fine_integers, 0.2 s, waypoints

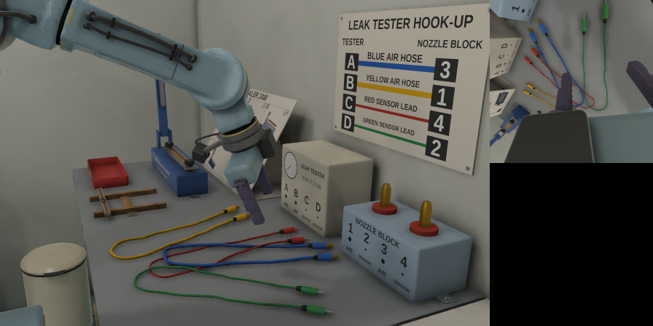R 555 -86 189, 40 -1 -92, -56 -80 -24, 72. Base. Camera 251 -716 432, 38 89 -27, 92 -39 0
55540,-8645,18915,-28054,9468,-5927,7199,0,0,0

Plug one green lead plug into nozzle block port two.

57302,-6779,14573,-29655,2271,-8176,7199,-1,-27,0
